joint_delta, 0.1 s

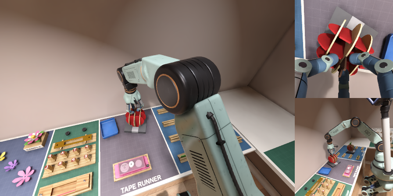R joints -15 30 80 -7 62 -52, 533 129 157, 0 -6 -100, 34 94 -6, 21, tips 0 -19 147, 17 9 147, -16 9 147. Torso joints 216. Base. Camera 55 187 689, 71 -20 -68, -28 -96 0

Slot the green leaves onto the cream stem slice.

R499482487502531502501t500499499i500500499m500500500 B500500500
